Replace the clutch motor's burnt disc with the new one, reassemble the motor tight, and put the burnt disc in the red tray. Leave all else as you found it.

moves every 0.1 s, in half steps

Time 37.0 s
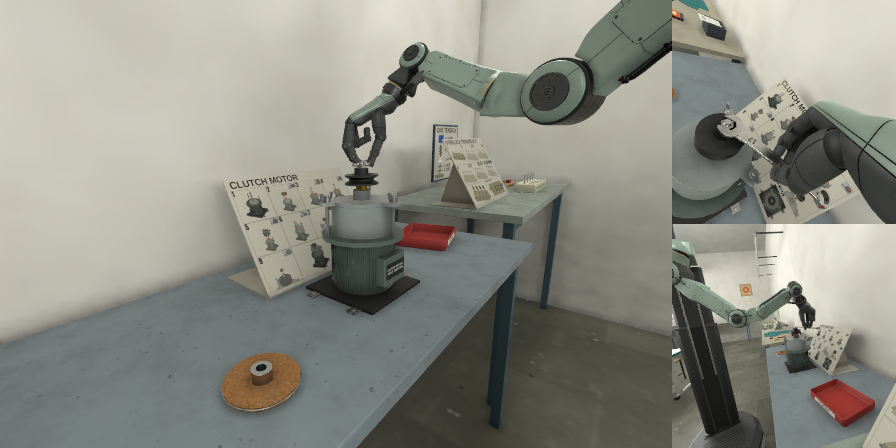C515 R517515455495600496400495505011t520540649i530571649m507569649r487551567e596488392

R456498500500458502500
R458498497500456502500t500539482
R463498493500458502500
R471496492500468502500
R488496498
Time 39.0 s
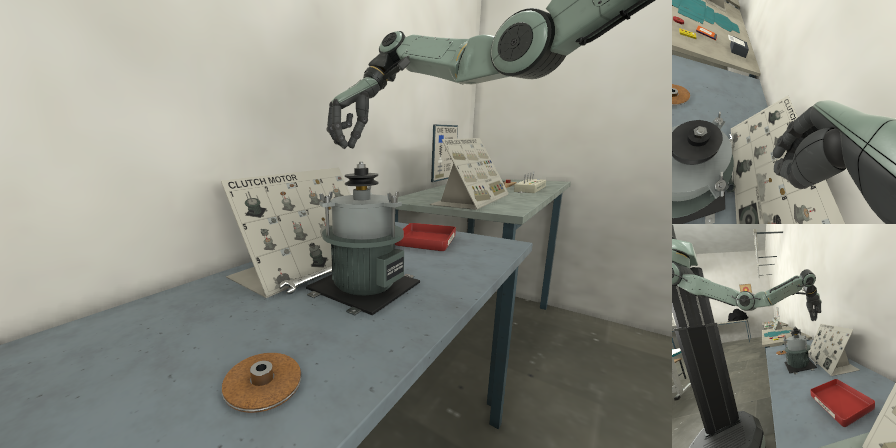C515 R511504464495600496401494489001t519548648i530570650m508566650r487548577e587466405

R579518543498536500500i500497501m500496501
R547518524498522500500t500503500i500494500m500497500r500500501
Rt500501499i500495499m500498499
Rt502517494i498491497m499491496r500500498
R498500498500500500500t502520493i498490496m499488494r500500497
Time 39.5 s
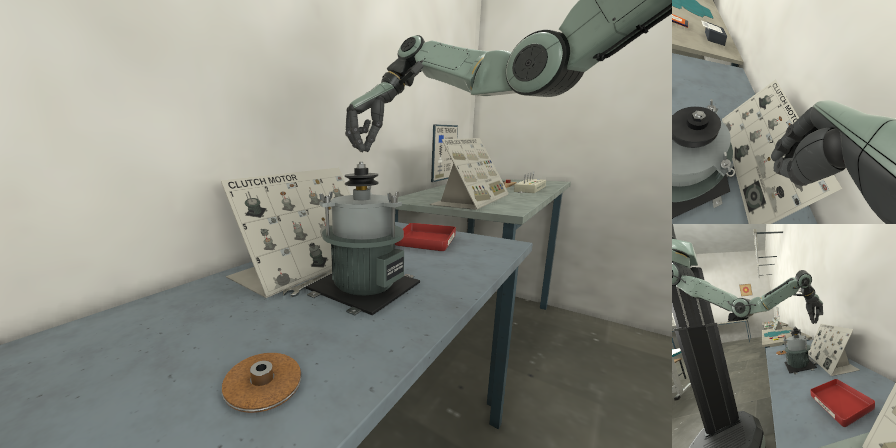C515 R519506468494600495400494503000t520552648i530563650m508561650r487548579e595475403

Rt512524491i500505501m500496498r500500498
Rt534533484i507545503m501521507r500499516
Rt547542471i506581488m505575504r497520553
Rt541543461i502587468m499610480r493579562
Rt517540457i499558467m495586470r492616523
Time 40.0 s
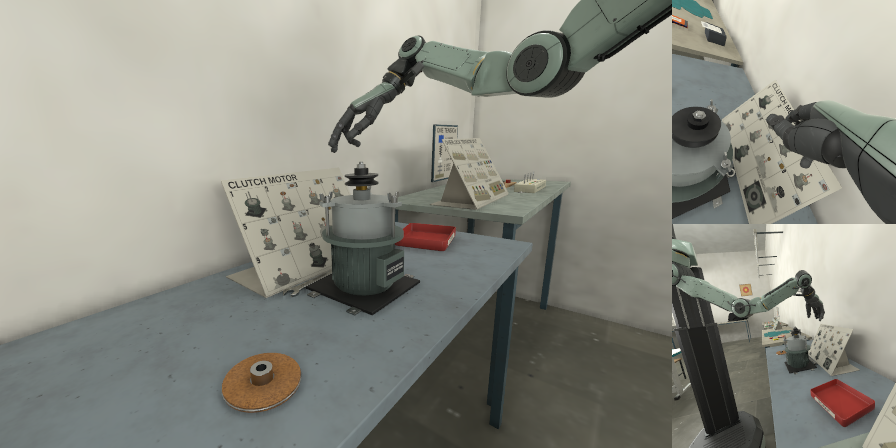C515 R520506468494600495400494503036t574601613i536656632m510657645r481599645e595475403

Rt500529469i497525479m494545469r495593488
Rt499515481i498506494
Rt499500500i495492508m499499500r500508493
Rt499482512i489457529m498459523r501478513
Rt488466518i488419532m499399514r504424516
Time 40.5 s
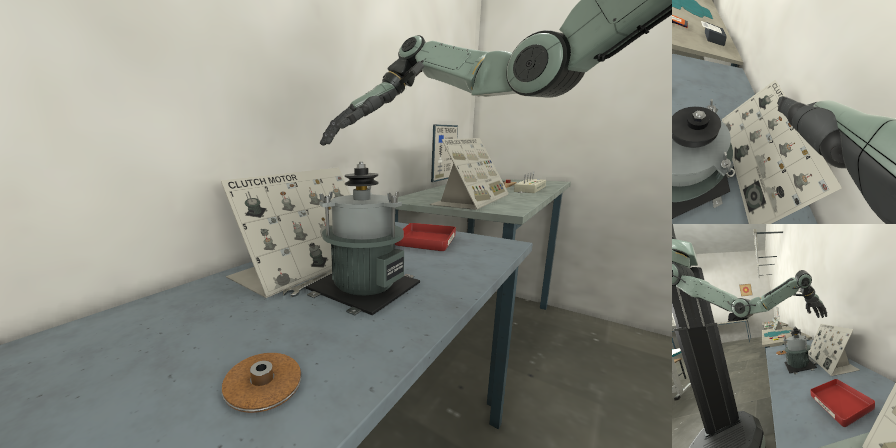C515 R520506468494600495400494503025t571617596i529653634m505668636r479659629e595475403

Rt473453509i494408517m502385464r507392478
Rt462452495i500438501m504425441r507417440
Rt472465492r504465449
Rt486482493
Rt494496496i500497499m500499496r500499493
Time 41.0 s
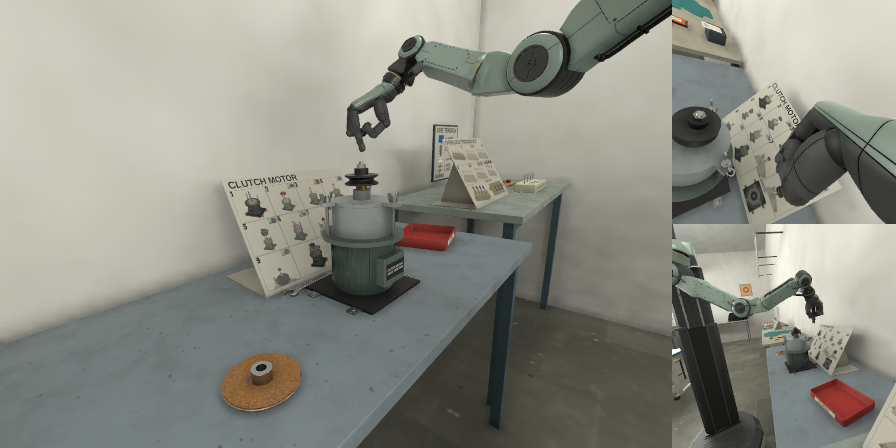C515 R520506468494600495400494503000t531556598i523562650m508553591r487548585e595475403

Rt496497498i500495499r500500494
R495500495502502500500i501495499
R487500488504506502500
R482500480506508503500
R477502475506508503500
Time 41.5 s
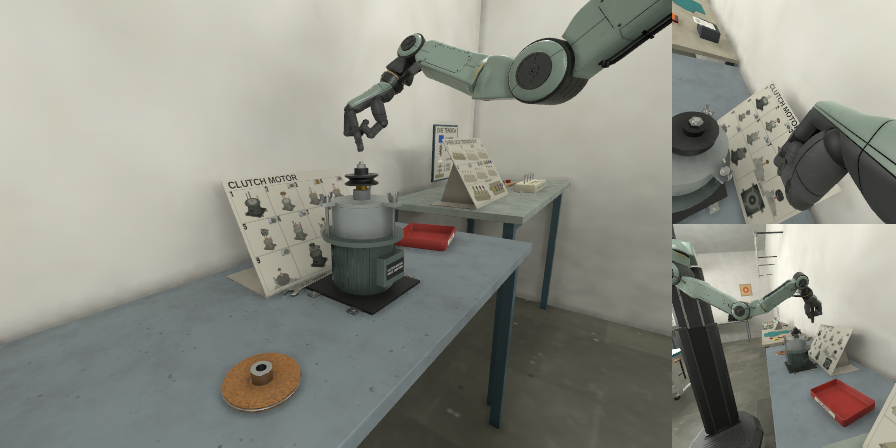C515 R517506465492600499401492508000t527553596i524558649m508552589r487548580e594479400

R464504463509514505500
R450506447513522508500
R433508429519528509500
R420508415523532509500
R415510410525534509500i499500500
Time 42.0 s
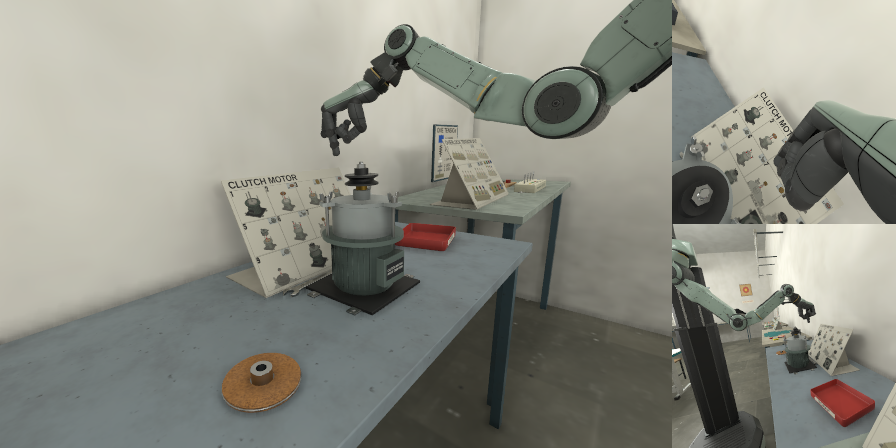C515 R499508448487598517406482530000t527553596i524557649m508552589r487548580e590494381

R416510415525534507500
R421510421526532505500
R427508426524528503500
R429508428522528503500
R428510430522528501500
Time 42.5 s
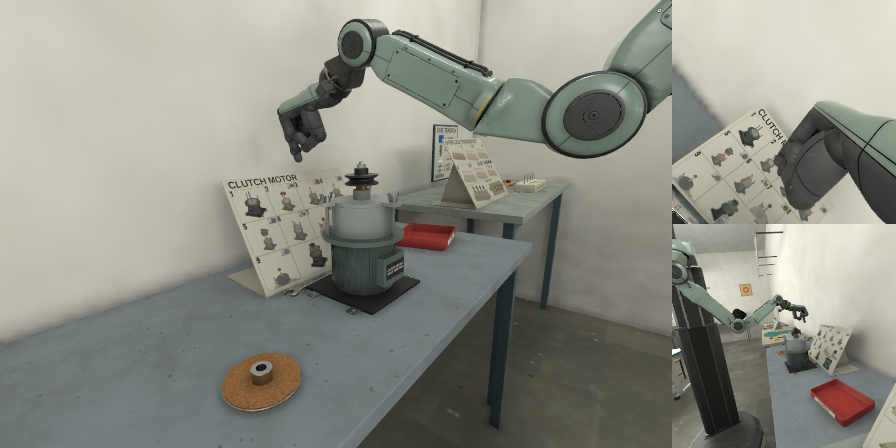C515 R478510429492591541419470551000t527553596i523558649m508552589r487548580e582500359

R430510432522526501500
R452504453516518500500
R480500481
R498500498502502500500
hold
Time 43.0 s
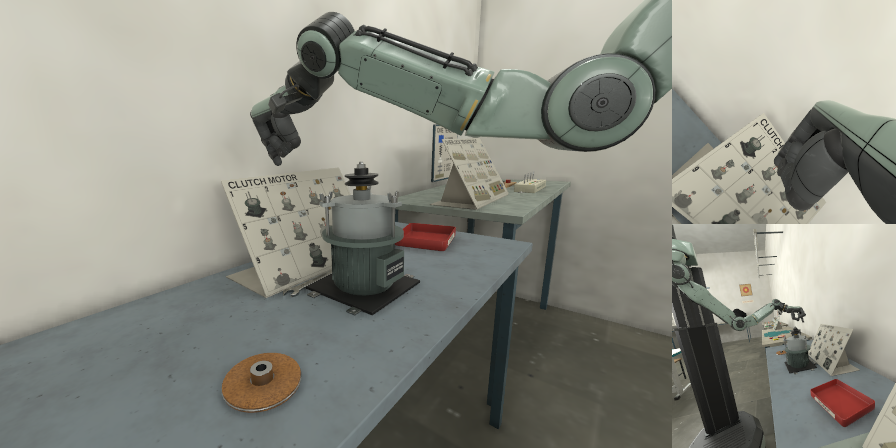C515 R470511421497587550425465556000t527553596i523558649m508552589r487548580e575497351

hold
hold
hold
hold
R500500500
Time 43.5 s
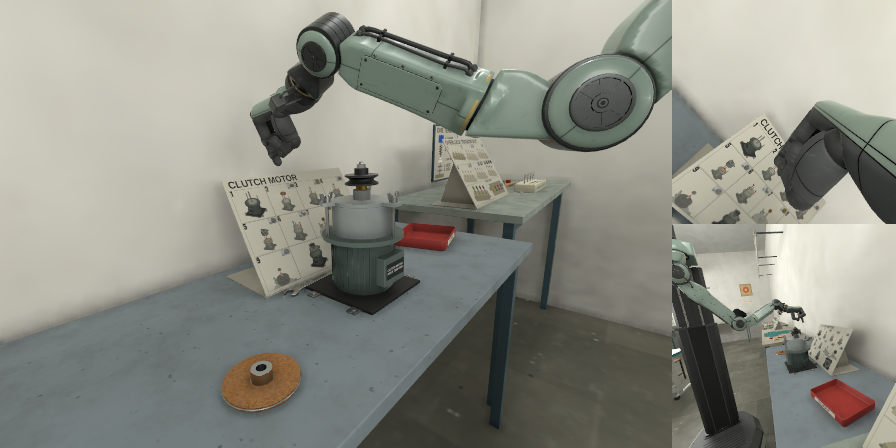C515 R470511421497587550425465556000t527553596i523558649m508552589r487548580e575497351

hold
hold
hold
hold
R500500500
R500506500e500506500
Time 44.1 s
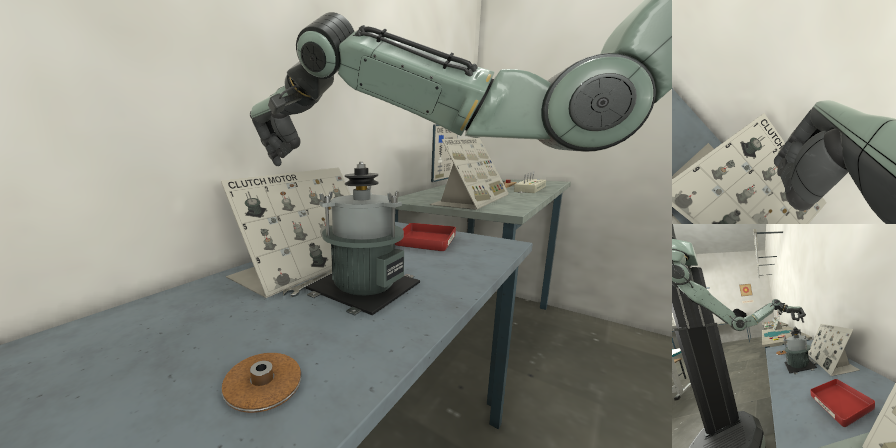C515 R470511421497587550425465556000t527553596i523558649m508552589r487548580e575497351

R500514500e500516500
R500524500e500526500
R500532500e500534500
R500540500e502540500
R500548500e502544500
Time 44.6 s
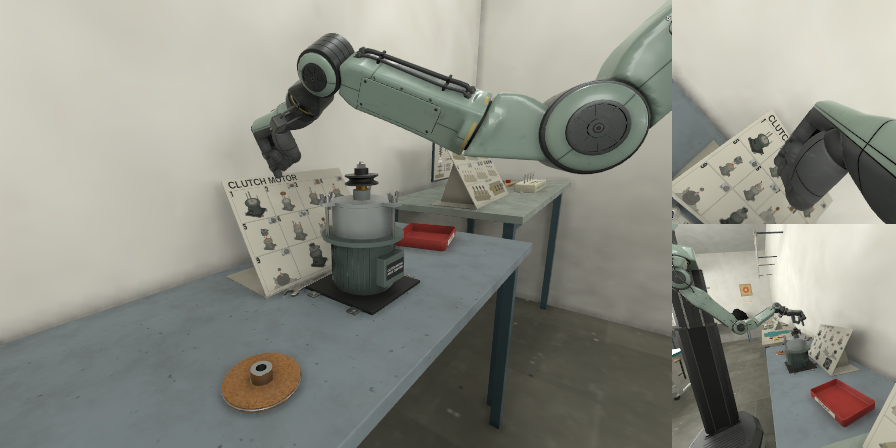C515 R470519421497587550425465556000t527553596i523558649m508552589r487548580e575505351

R500554500e504546499
R502548500e504544499
R502540500e502540500
R500538500e500540500
R500540500e500542500
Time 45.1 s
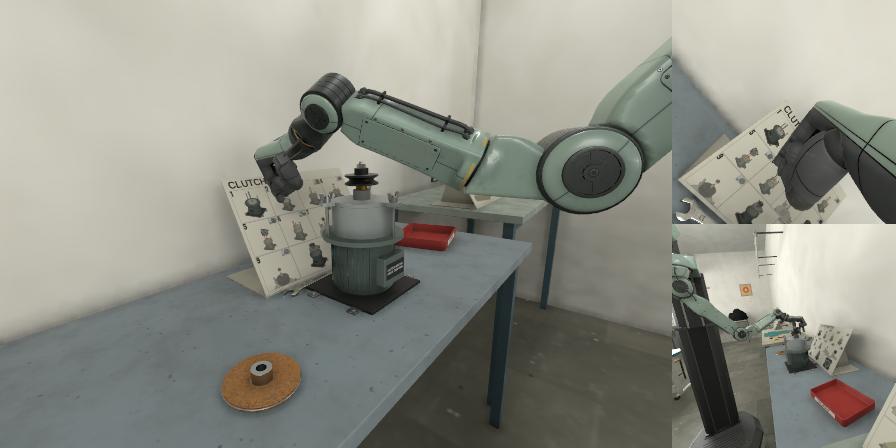C515 R470532421497587550425465556000t527553596i523558649m508552589r487548580e575517351

R500542500e500542500
R500538500e500540500
R500540500e500540500
R500538500e500540500
R500540500e502542500
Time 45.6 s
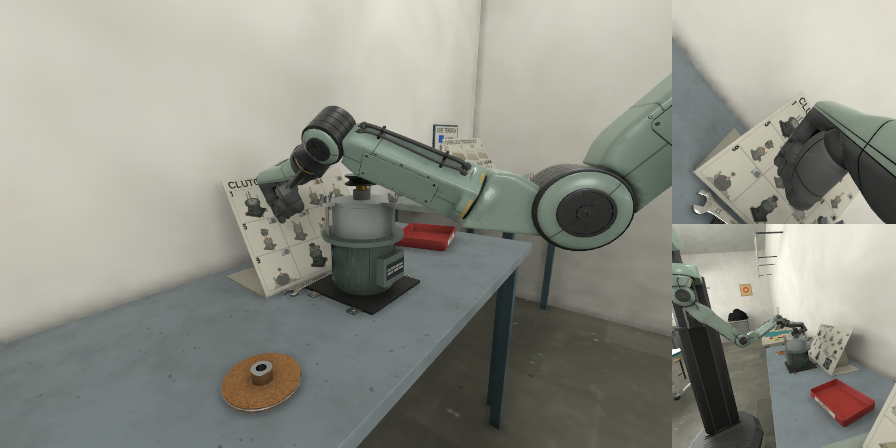C515 R470543421497587550425465556000t527553596i523558649m508552589r487548580e575528351

R500542500e502542500
R500540500e502542500
R500538500e500542500
R500542500e502544500
R500542498e502544500
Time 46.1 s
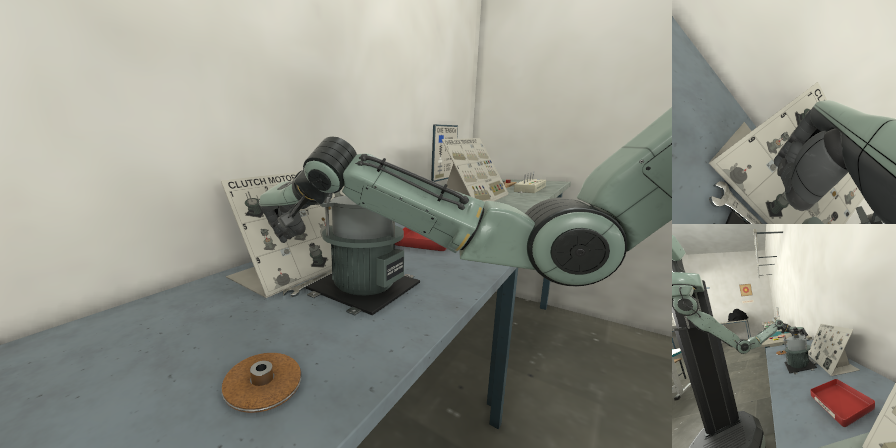C515 R470555421497587550425465556000t527553596i523558649m508552589r487548580e575540351

R502542500e502542500
R500540500e502540500
R500540500e500540500
R500540500e500542500
R500540500e502542500
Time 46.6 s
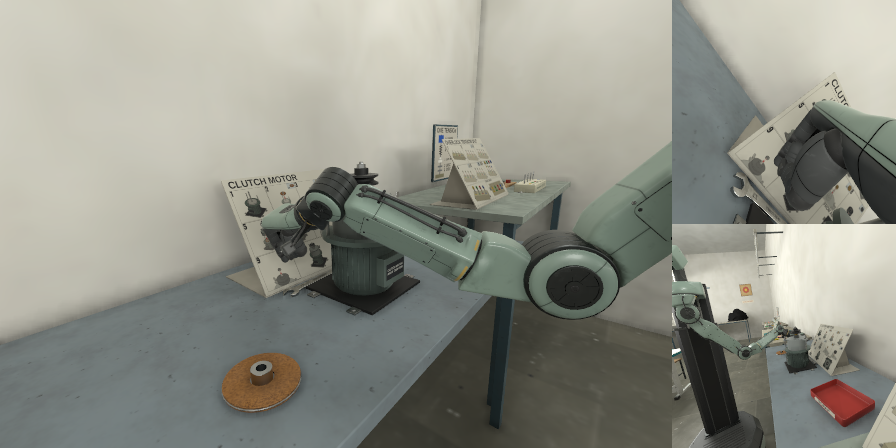C515 R470567421497587550425465556000t527553596i523558649m508552589r487548580e575551351

R500536500e500540500
R500528500e498538500
R500520500e498530500
R500510500
hold
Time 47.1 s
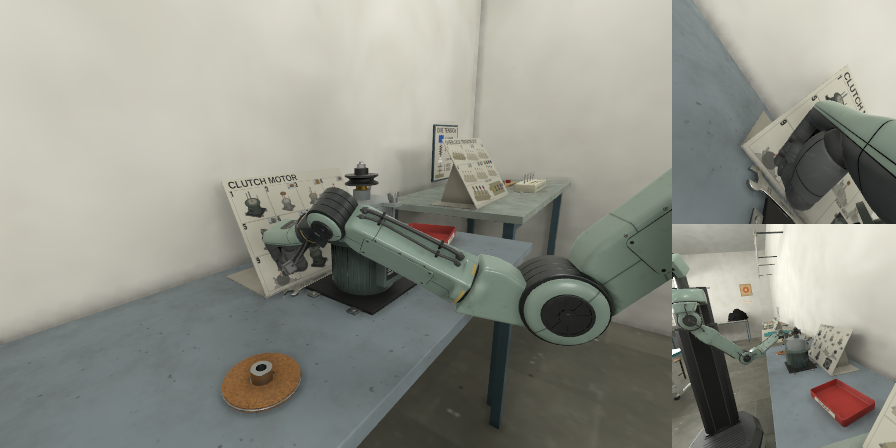C515 R470574421497587550425465556000t527553596i523558649m508552589r487548580e575560351

hold
hold
hold
hold
R504508499
R506516499500498500500
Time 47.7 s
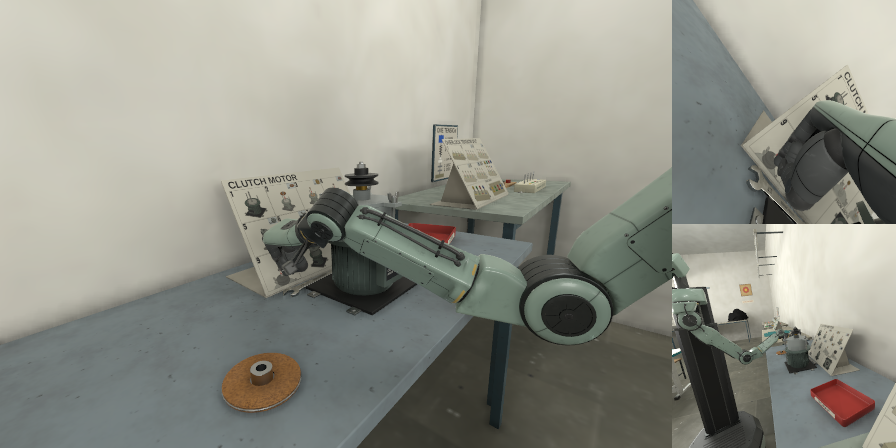C515 R470574421497587550425465556000t527553596i523558649m508552589r487548580e575560351

R504512499
hold
R500502500
R500502500
hold
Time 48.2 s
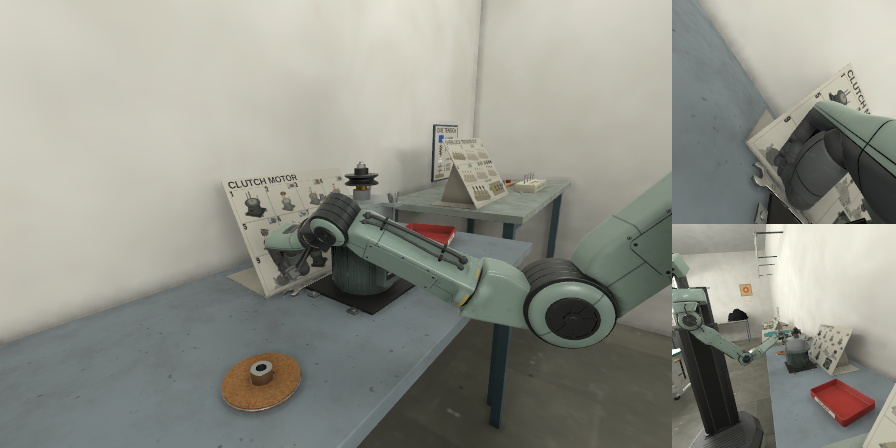C515 R471576421496587550425465555000t527553596i523558649m508552589r487548580e576561351

hold
R507508507
R512516516
R516520518
R514520516
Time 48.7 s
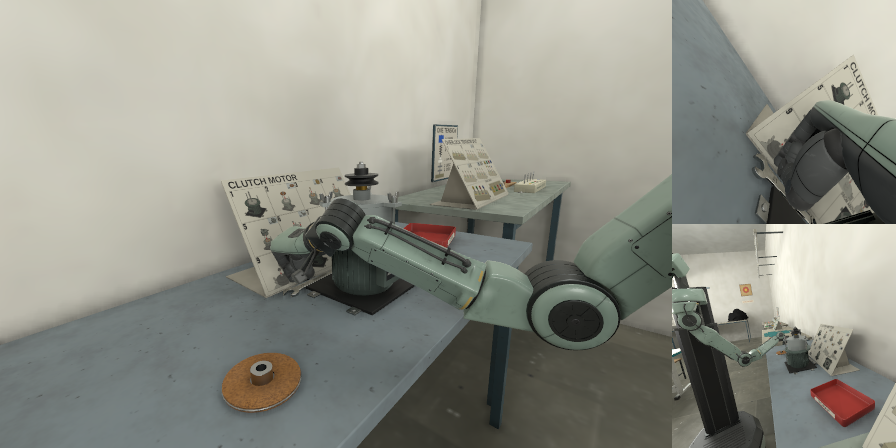C515 R473579424496587550424465555000t527553596i523558649m508552589r487548580e578562351

R509518511
R503516504
R502514500
R502512500
R500510500
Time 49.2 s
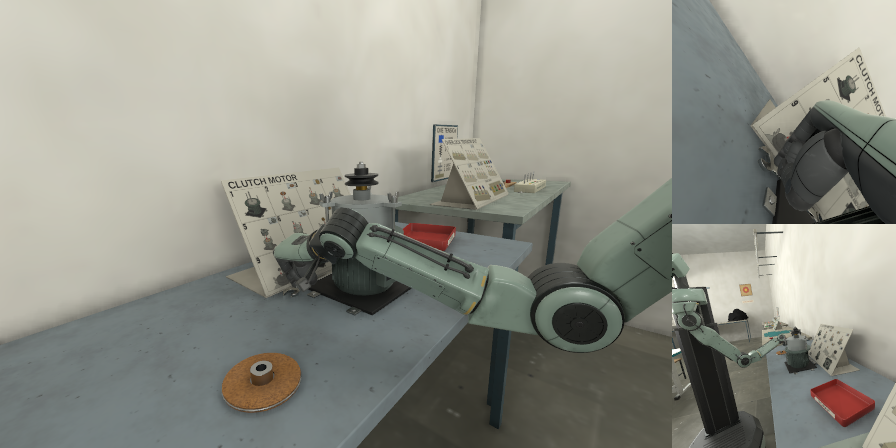C515 R474583425496587550425465555000t527553596i523558649m508552589r487548580e580563352

R500510500
R500508500
hold
R500506500500500500500
hold
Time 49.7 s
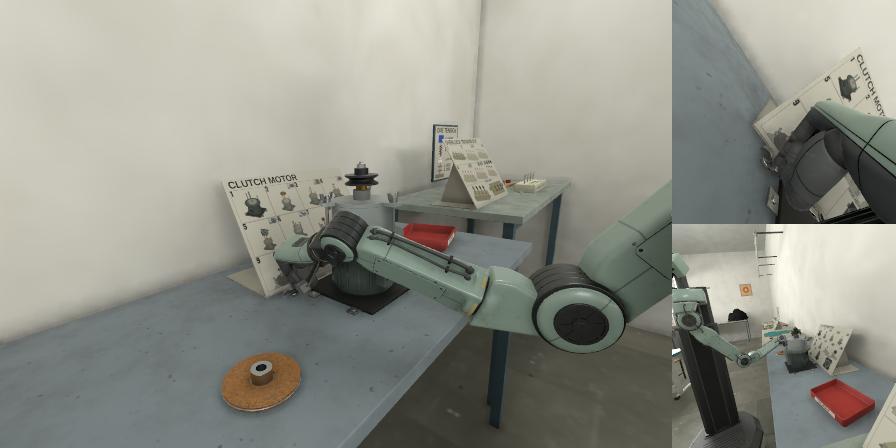C515 R474584425496586550425464555000t527553596i523558649m508552589r487548580e580563352

hold
R497506496i500499500
R491506489
R486506482
R480506479
R475506473
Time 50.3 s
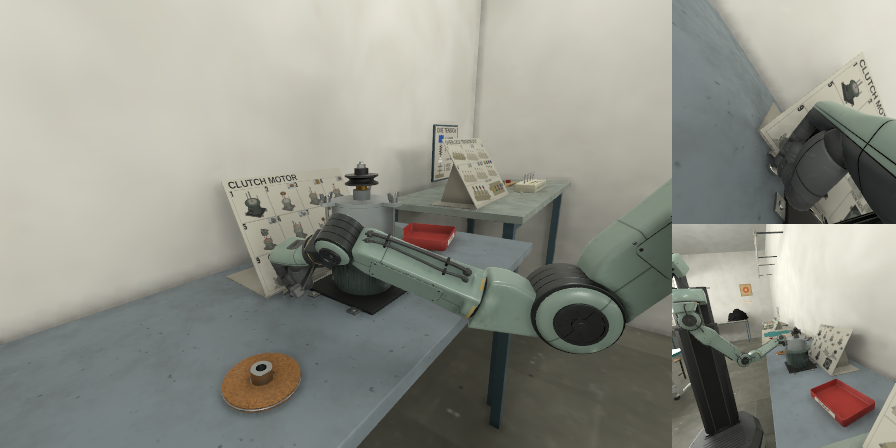C515 R471585422496586550425464555000t527553596i523558649m508552589r487548580e578563350

R470500466
R468498464
R466498463
R466500463
R466498463
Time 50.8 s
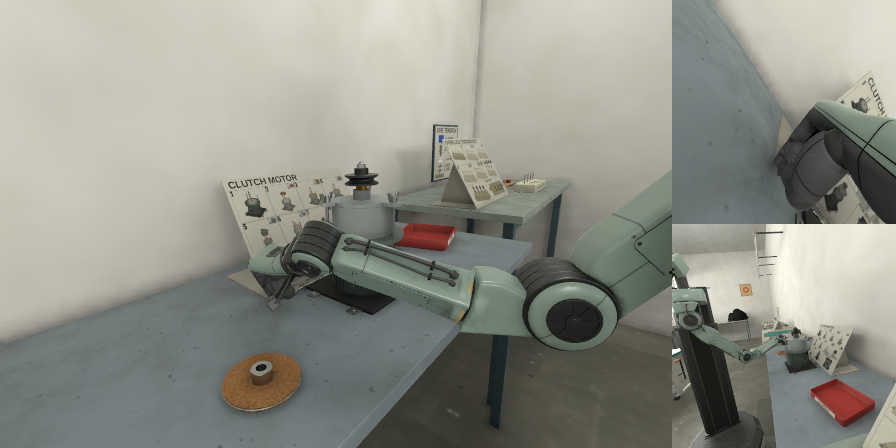C515 R463585413496586550425465555000t527553596i523557649m508552589r487548580e572559347

R468500464
R468500464
R468500464
R466500463
R466498463
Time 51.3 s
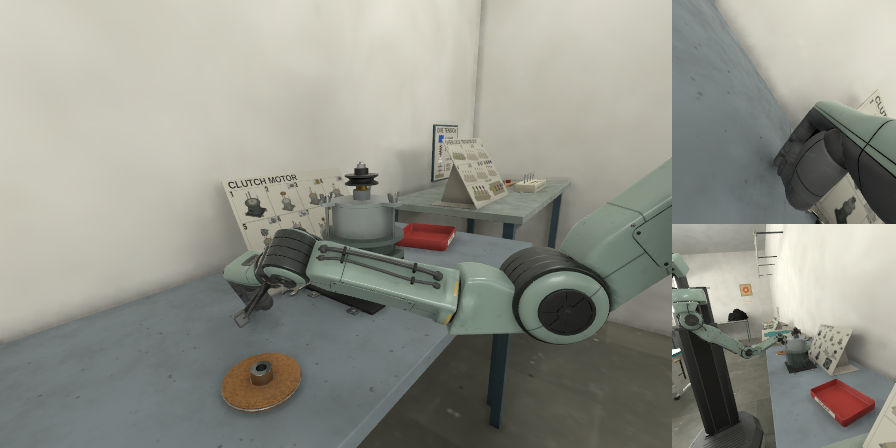C515 R454585403496586550425465555000t527553596i523557649m508552589r487548580e565553343

R468498464
R468500464
R466500465
R466500463
R470498466
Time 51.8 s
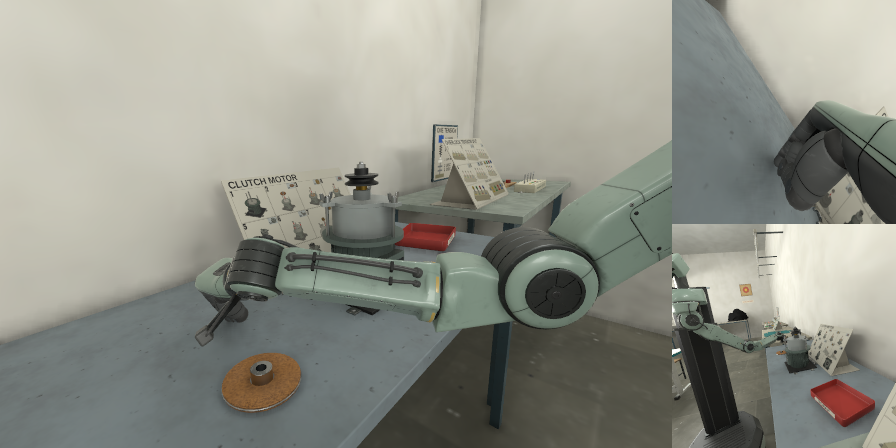C515 R444585392496586550425465555000t527553596i523557649m508552589r487548580e557545339

R476498471
R481500477
R486500484
R487498488
R493500493
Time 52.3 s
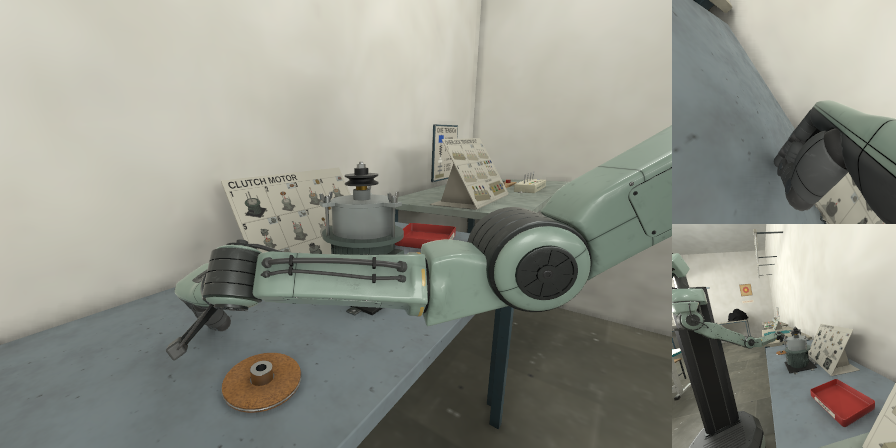C515 R438585386496586550425465555000t527553596i523557649m508552589r487548580e552538336

hold
hold
R502484500
R502466500
R500454500
